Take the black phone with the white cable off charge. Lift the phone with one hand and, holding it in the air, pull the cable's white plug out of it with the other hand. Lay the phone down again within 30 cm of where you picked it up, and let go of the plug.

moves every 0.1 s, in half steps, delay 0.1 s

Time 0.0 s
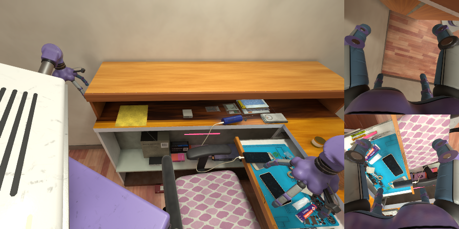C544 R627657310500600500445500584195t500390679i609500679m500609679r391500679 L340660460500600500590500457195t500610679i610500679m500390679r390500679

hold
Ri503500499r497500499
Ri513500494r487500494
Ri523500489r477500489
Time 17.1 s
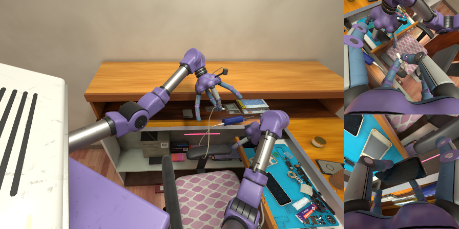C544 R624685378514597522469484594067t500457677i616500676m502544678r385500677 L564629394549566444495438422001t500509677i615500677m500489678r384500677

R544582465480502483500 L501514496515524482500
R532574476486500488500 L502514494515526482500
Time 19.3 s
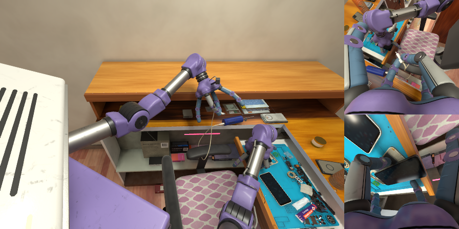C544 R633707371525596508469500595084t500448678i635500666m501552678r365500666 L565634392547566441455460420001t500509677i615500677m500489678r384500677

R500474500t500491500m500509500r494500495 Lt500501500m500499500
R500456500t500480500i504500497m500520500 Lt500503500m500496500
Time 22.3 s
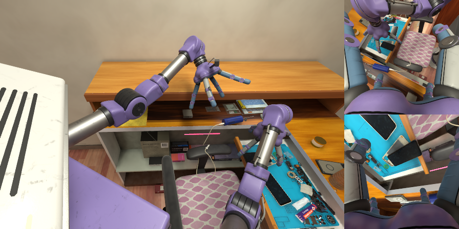C544 R631675371525596508469500595195t500390679i645500658m500610679r354500657 L561615397547566441455460420195t500610679i644500660m500390679r354500658

done
